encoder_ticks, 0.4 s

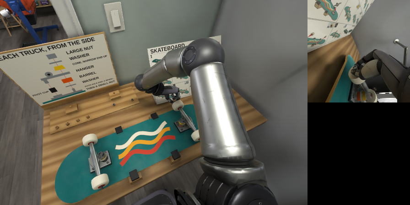R joints 119 20 19 88 104 90 -49, 456 -306 108, -36 -26 -90, -3 -96 29, 2, tips 13 28 104, 13 48 106, 6 37 53, -8 35 48. Torso joints 790. Base. Head -25 52. Camera 119 -33 636, 56 -26 -79, -42 -91 0
3406,2272,2270,3053,3228,3074,1490,2,13,28,104,13,48,106,6,37,53,-8,35,48,790,0,0,2048,1764,2639

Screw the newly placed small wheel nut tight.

3266,2068,2164,2940,3247,3212,1607,0,14,39,101,15,35,101,6,38,53,-8,35,47,790,0,0,2048,1765,2638
